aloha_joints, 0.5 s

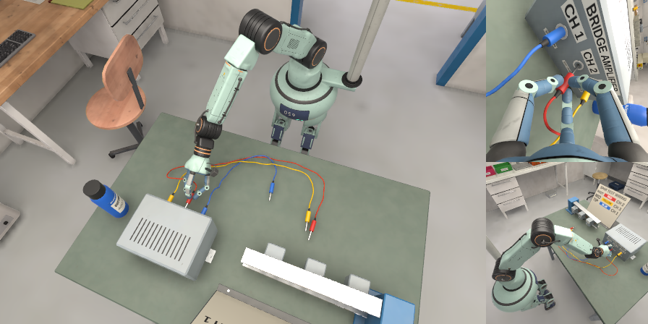R joints 23 38 95 -59 -24 104, 684 -210 82, 82 0 -57, 30 -85 43, 13, tips 0 -15 147, 10 5 145, -15 9 147. Torso joints 292. Base. Camera 955 168 1005, -43 -24 -87, -38 92 -7
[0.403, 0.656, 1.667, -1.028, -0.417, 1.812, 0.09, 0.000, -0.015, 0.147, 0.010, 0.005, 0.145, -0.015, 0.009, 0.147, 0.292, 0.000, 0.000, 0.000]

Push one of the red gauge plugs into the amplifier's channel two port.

[0.395, 0.674, 1.627, -1.058, -0.401, 1.850, 0.00, 0.000, -0.011, 0.145, 0.010, 0.005, 0.144, -0.012, 0.005, 0.145, 0.292, 0.000, 0.000, 0.000]
